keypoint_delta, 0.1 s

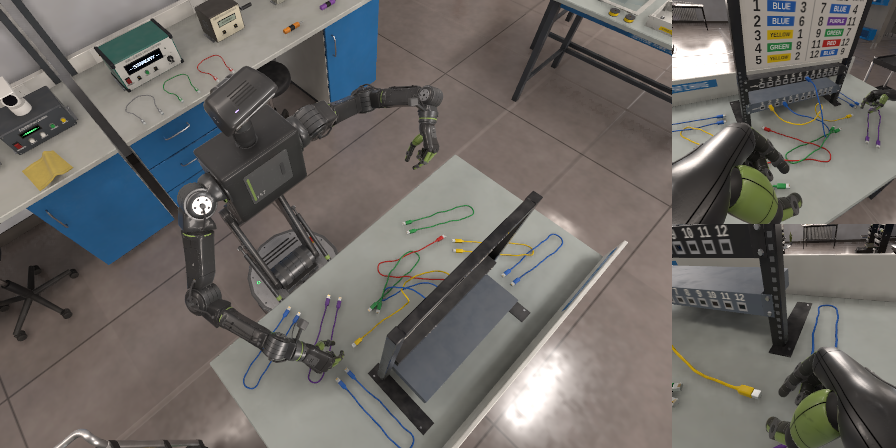R -73 1271 256, 45 77 44, 69 1 -72, 14, tips 15 27 124, 15 68 126, 6 43 74, -10 41 66, -21 39 60. L 202 1036 827, -54 77 -33, -53 -1 85, 14, tips 15 -27 124, 15 -67 126, 7 -43 75, -10 -41 66, -22 -39 60. Base. Camera 1322, -5 87 49, 100 6 0

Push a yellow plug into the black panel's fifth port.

R517512500502500500502500500t500499500i500500500m500500499r500500499l500500500 L500500500498500504503500496i500500500m500500500r500500500l500500500
